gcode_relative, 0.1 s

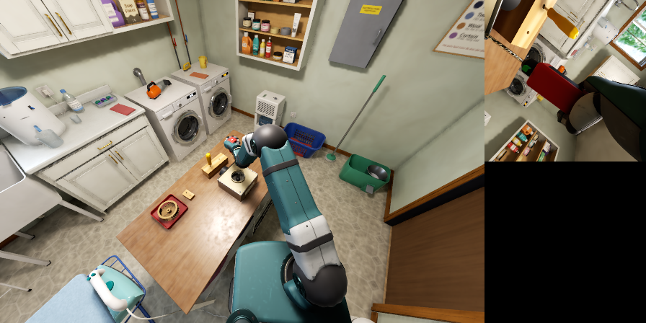R 737 266 292, 96 -23 -13, 21 97 -10, 0, tips 16 40 118, 22 71 127, 4 38 101. Base. Camera 19 179 955, 63 4 -78, 6 -100 0

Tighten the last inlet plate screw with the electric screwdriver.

G91 G1 X0.0 Y0.7 Z0.9
